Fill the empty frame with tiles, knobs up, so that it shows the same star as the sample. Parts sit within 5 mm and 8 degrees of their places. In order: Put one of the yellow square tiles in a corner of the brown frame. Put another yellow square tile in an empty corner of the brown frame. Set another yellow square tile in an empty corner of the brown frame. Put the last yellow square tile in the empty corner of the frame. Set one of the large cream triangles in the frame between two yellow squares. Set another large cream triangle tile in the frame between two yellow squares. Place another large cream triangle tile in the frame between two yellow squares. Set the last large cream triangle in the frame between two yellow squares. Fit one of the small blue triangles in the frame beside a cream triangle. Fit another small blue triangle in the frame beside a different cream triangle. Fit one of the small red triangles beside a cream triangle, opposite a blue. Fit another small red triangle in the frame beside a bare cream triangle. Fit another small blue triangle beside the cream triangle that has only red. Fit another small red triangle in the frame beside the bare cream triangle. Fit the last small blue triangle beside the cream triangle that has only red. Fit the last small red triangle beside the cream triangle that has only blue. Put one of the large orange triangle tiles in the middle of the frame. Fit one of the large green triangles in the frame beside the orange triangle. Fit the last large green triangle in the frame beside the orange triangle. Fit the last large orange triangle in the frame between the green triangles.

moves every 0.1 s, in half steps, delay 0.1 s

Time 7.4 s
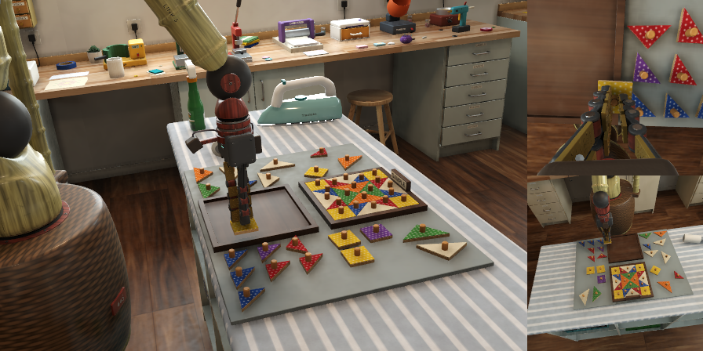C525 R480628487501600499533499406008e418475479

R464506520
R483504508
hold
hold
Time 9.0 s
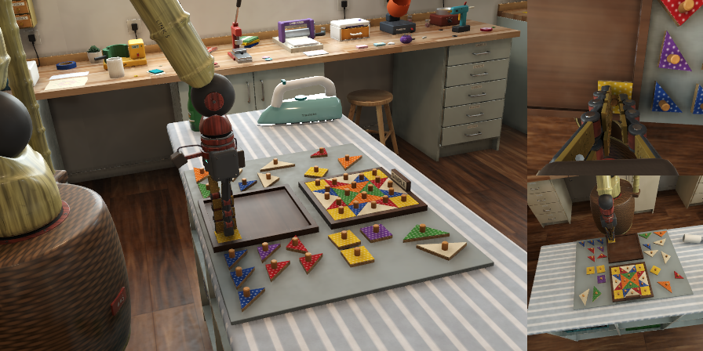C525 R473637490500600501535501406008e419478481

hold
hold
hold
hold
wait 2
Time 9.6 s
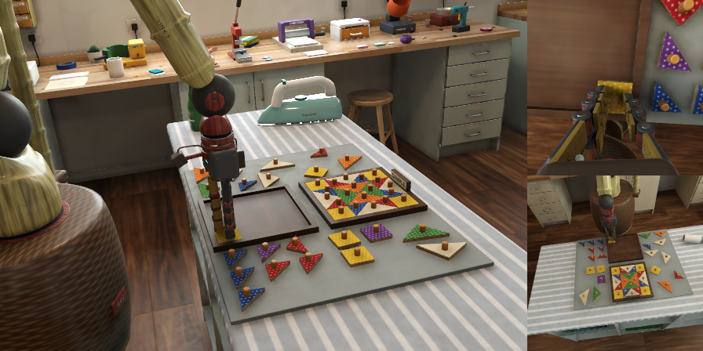C525 R473637490500600500535500406023e419478481

R498484498
R500472498
R509468495
R525474489
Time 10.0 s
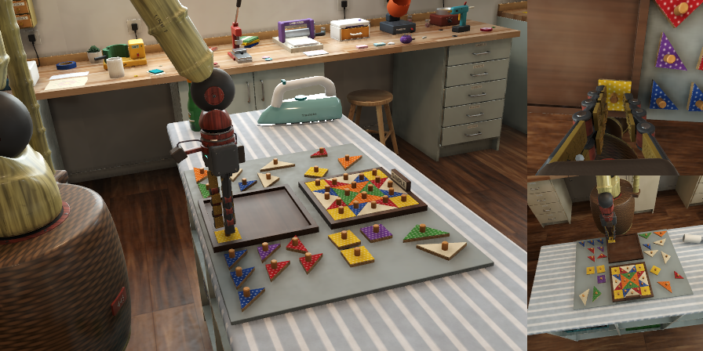C525 R473633490500600500535500406023e417476481

R552482480
R577488471
R598494462
R608496459
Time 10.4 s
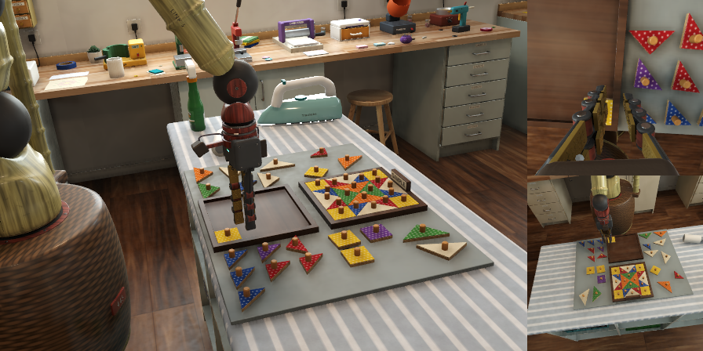C525 R487630485499600501535501406023e421477479

R612496456
R612496456
R612496456
R610498457498502498500
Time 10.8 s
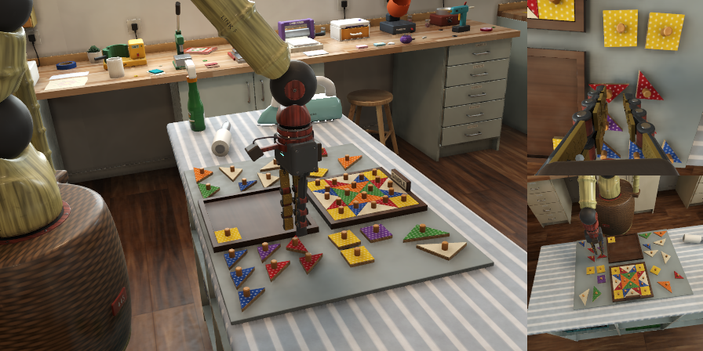C525 R512630476499600501535501406023e436485475

R600502462
R585504468
R560504477500500496500
R536502484
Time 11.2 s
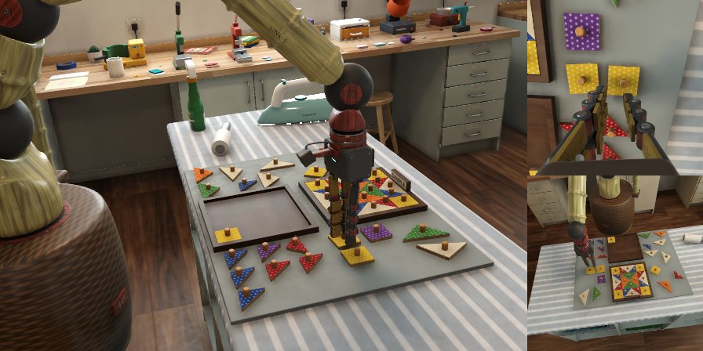C525 R533632468499600500534501406023e450495472

R515500492
hold
hold
hold
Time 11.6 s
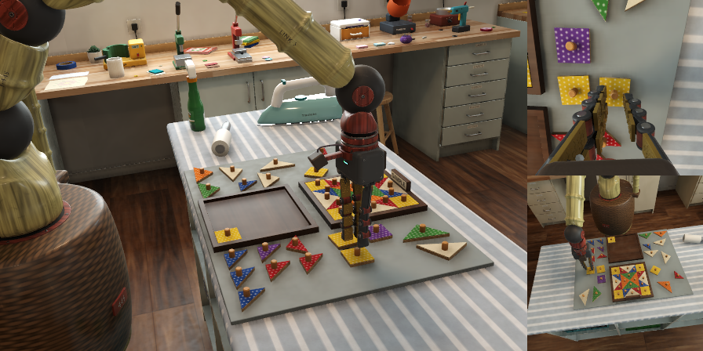C525 R536632467500600500534500406023e453498471

hold
R498508498
R498520498
R498524498
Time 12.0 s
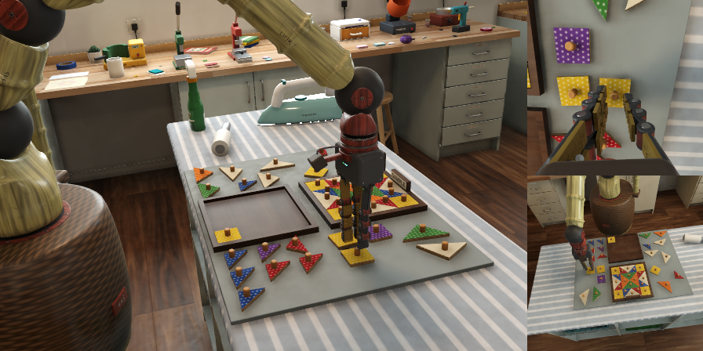C525 R536634467500600500534500406023e453498471

R498520498500500500477
R496512498
R496504498
hold
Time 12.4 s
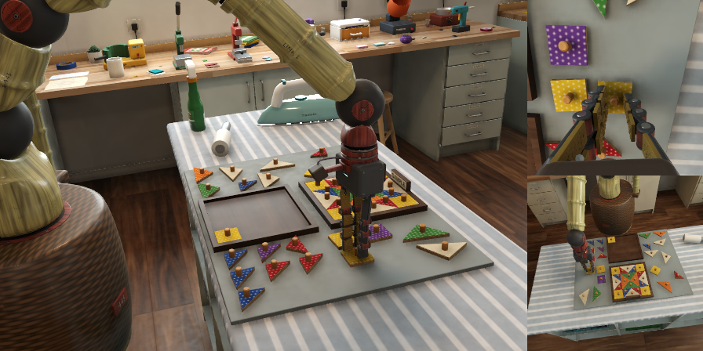C525 R536638467500600500534500406022e455501471

hold
hold
hold
hold
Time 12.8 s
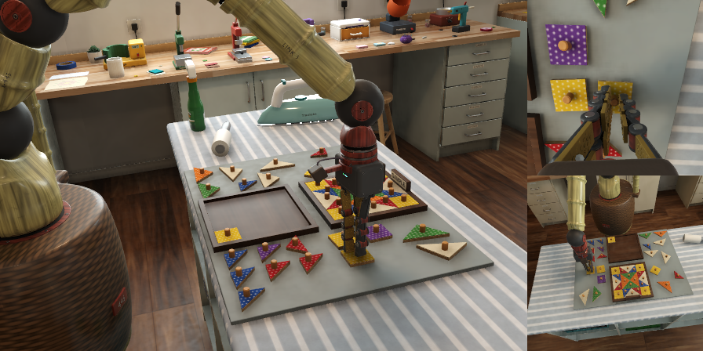C525 R536638467500600500534500406009e455501471

hold
R498478498
R496458500
R489450509
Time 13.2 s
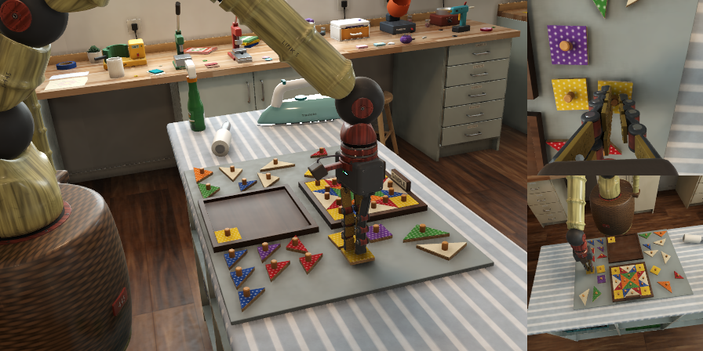C525 R537636467500600500534500406008e455500471

R477458523
R461470545
R443480565
R427492583
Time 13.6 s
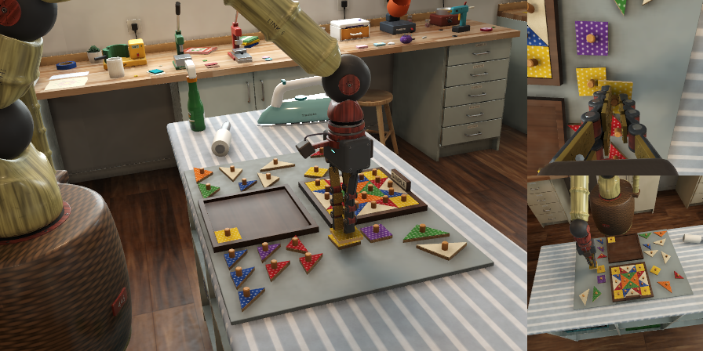C525 R530628475500600500534500406008e449493473

R420496592
R424502586
R434506574
R452506552
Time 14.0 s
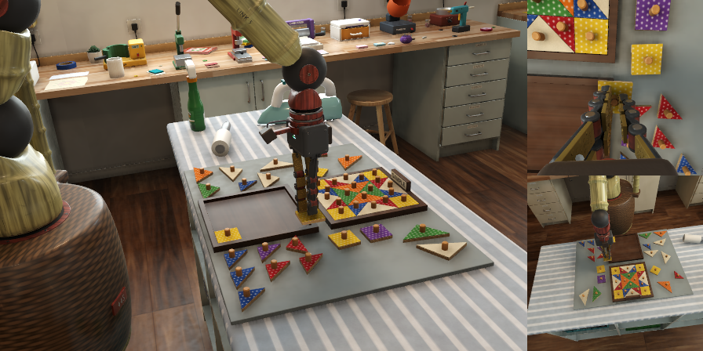C525 R514628494500600499534499406008e439487482

R470506532
R486502514
R496498502
hold
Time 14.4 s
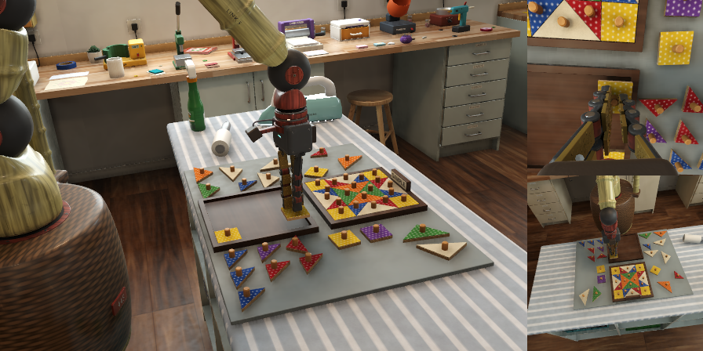C525 R509630500500600500534500406008e436485486

hold
R498506500500498498500
R496518500
R496524498
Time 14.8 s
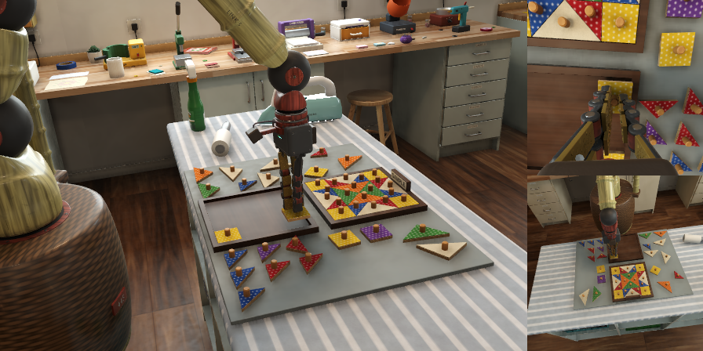C525 R509632500500600500535500406008e436486486

R498522498
R498516498
R500508498
R502500496
